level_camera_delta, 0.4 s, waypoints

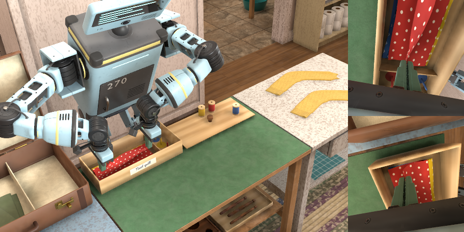R -337 1170 1262, -9 99 13, -58 -16 80, 2. L -165 1171 1387, -8 99 13, -57 -16 81, 2. Base. Camera 2047, -3 60 80, 100 5 0

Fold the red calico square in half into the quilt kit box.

R510538486492500494511 L509537486492501494511 B500500500
